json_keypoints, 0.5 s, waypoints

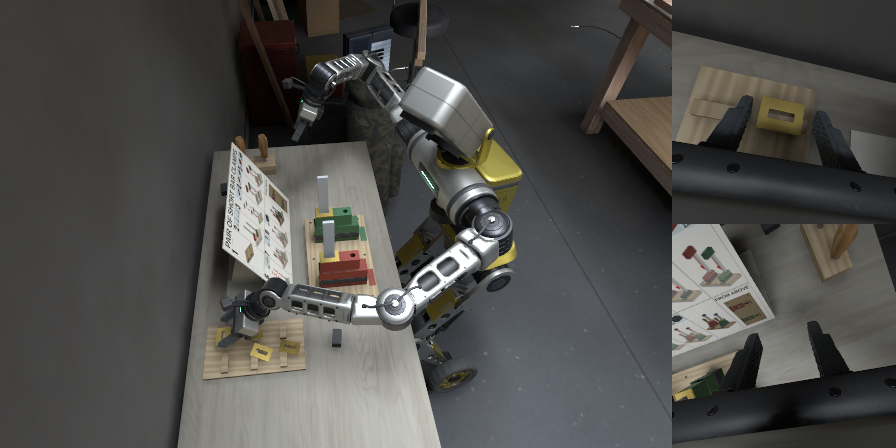R 385 -358 265, 40 -15 -91, -34 -94 0, 49. L 721 136 49, 68 -14 -72, -21 -98 0, 64. Base. Camera 615 790 1102, -20 -65 -74, -95 30 -1
{"right": {"points": [337.9, -340.7, 374.2, 397.3, -326.0, 265.4, 373.7, -390.7, 265.5]}, "left": {"points": [639.3, 152.7, 135.5, 712.1, 94.7, 49.0, 729.5, 176.7, 49.2]}, "base": [0.0, 0.0, 0.000]}

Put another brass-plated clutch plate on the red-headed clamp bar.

{"right": {"points": [337.7, -340.8, 374.3, 397.1, -326.1, 265.4, 373.5, -390.7, 265.6]}, "left": {"points": [639.5, 152.7, 120.7, 712.4, 94.7, 34.2, 729.7, 176.7, 34.5]}, "base": [-0.1, 0.0, 0.000]}
